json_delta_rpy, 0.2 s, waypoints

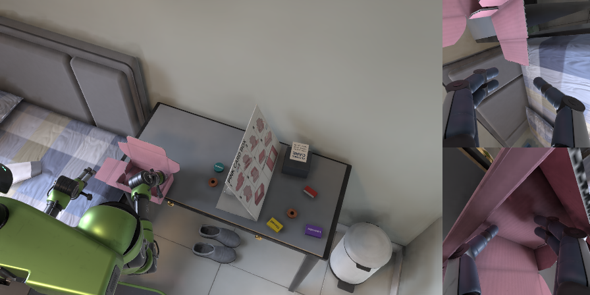R 577 -68 31, 26 29 -92, -64 76 6, 59, tips 0 -39 145, 12 37 146, -12 38 147. L 517 207 84, 80 -4 -60, -54 41 -73, 58, tips 0 38 145, 12 -37 147, -12 -37 147. Base. Camera -199 -528 1633, 54 10 -84, 20 -98 1

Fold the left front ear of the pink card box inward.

{"right": {"position": {"x": -3.9, "y": -0.7, "z": -12.6}, "rotation": {"roll": 0.0, "pitch": 0.8, "yaw": 0.0}, "grip": 0.35, "thumb": {"thumb_x": 0.0, "thumb_y": 4.7, "thumb_z": 0.5}, "index": {"index_x": 0.0, "index_y": -5.0, "index_z": 1.0}, "middle": {"middle_x": 0.0, "middle_y": -0.1, "middle_z": 0.1}}, "left": {"position": {"x": 5.3, "y": 44.2, "z": 2.9}, "rotation": {"roll": 16.8, "pitch": -7.6, "yaw": -5.7}, "thumb": {"thumb_x": 0.0, "thumb_y": -0.7, "thumb_z": -0.8}, "index": {"index_x": 0.0, "index_y": -0.2, "index_z": -0.5}, "middle": {"middle_x": 0.0, "middle_y": 0.4, "middle_z": 0.4}}, "base": {"forward": 0.0, "left": -0.2, "turn_left": 0.0}}
